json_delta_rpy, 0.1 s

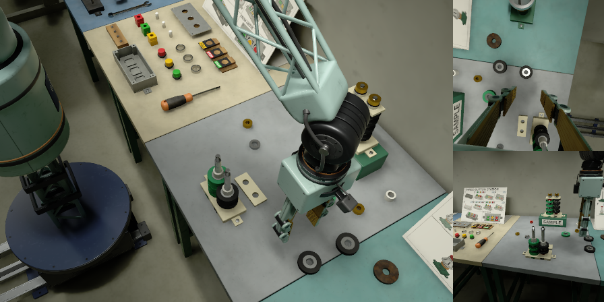R 503 -729 136, -1 3 -100, -100 0 1, 70. Camera 159 -1014 970, 29 52 -81, 87 -49 0

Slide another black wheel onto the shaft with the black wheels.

{"arm": {"position": {"x": 4.2, "y": -12.5, "z": -17.1}}}
